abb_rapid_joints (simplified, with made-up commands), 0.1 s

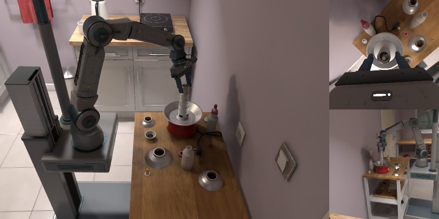R joints -36 12 -11 101 -18 59 71, 524 159 276, 27 -20 -94, -61 -80 0, 64. Torso joints 493. Base. Camera 383 -883 975, 3 78 -63, 100 -1 4
MoveAbsJ [-36.0,12.0,-10.7,101.0,-17.7,59.4,71.0], v10, fine, tool0;
g_MoveTo 64.3;
Set_torso [492.7];
Set_base [0.0,0.0,0.0];

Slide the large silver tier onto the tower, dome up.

MoveAbsJ [-34.5,8.8,-10.0,97.7,-14.4,66.0,63.5], v300, fine, tool0;
g_MoveTo 81.2;
